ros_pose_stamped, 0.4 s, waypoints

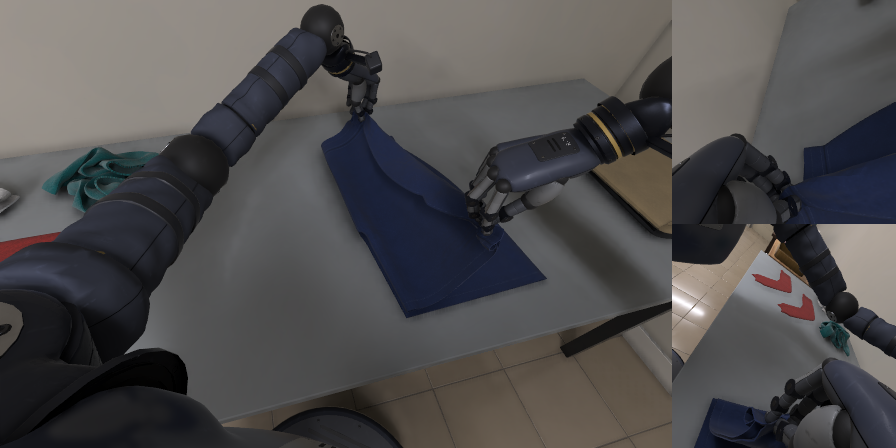R 446 -70 991, -4 11 -99, -39 91 12, 0, tips 15 49 121, 26 53 125, 3 55 125, -12 49 122, -27 51 109. L 730 213 916, -3 1 -100, -92 38 3, 0, tips 20 -45 123, 20 -60 127, 5 -50 123, -13 -49 122, -27 -52 109. Base. Head 22 52. Camera 120 28 1325, 57 23 -79, 37 -93 0
right_pose: {position: {x: 0.4464, y: -0.0697, z: 0.9906}, orientation: {x: 0.198, y: -0.978, z: -0.057, w: 0.011}}
right_gripper: {position: 0.0000}
right_thumb: {thumb_x: 0.0147, thumb_y: 0.0485, thumb_z: 0.1208}
right_index: {index_x: 0.0263, index_y: 0.0531, index_z: 0.1248}
right_middle: {middle_x: 0.0026, middle_y: 0.0550, middle_z: 0.1252}
right_ring: {ring_x: -0.0122, ring_y: 0.0494, ring_z: 0.1216}
right_little: {little_x: -0.0273, little_y: 0.0507, little_z: 0.1093}
left_pose: {position: {x: 0.7298, y: 0.2128, z: 0.9165}, orientation: {x: 0.557, y: -0.830, z: -0.012, w: 0.009}}
left_gripper: {position: 0.0000}
left_thumb: {thumb_x: 0.0203, thumb_y: -0.0455, thumb_z: 0.1225}
left_index: {index_x: 0.0198, index_y: -0.0602, index_z: 0.1266}
left_middle: {middle_x: 0.0045, middle_y: -0.0498, middle_z: 0.1230}
left_ring: {ring_x: -0.0129, ring_y: -0.0493, ring_z: 0.1217}
left_little: {little_x: -0.0274, little_y: -0.0515, little_z: 0.1090}
base: {forward: 0.0000, left: 0.0000, turn_left: 0.000}
head: {pan: 0.384, tilt: 0.907}

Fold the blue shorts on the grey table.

right_pose: {position: {x: 0.4790, y: -0.1146, z: 0.9589}, orientation: {x: 0.205, y: -0.977, z: -0.062, w: 0.013}}
right_thumb: {thumb_x: 0.0192, thumb_y: 0.0732, thumb_z: 0.1062}
right_index: {index_x: 0.0195, index_y: 0.0365, index_z: 0.1167}
right_middle: {middle_x: 0.0046, middle_y: 0.0441, middle_z: 0.1204}
right_ring: {ring_x: -0.0121, ring_y: 0.0489, ring_z: 0.1214}
left_pose: {position: {x: 0.7481, y: 0.1885, z: 0.8984}, orientation: {x: 0.581, y: -0.814, z: -0.015, w: 0.010}}
left_thumb: {thumb_x: 0.0204, thumb_y: -0.0741, thumb_z: 0.1063}
left_index: {index_x: 0.0197, index_y: -0.0359, index_z: 0.1165}
left_middle: {middle_x: 0.0050, middle_y: -0.0453, middle_z: 0.1204}
left_ring: {ring_x: -0.0129, ring_y: -0.0492, ring_z: 0.1217}
left_little: {little_x: -0.0273, little_y: -0.0515, little_z: 0.1090}
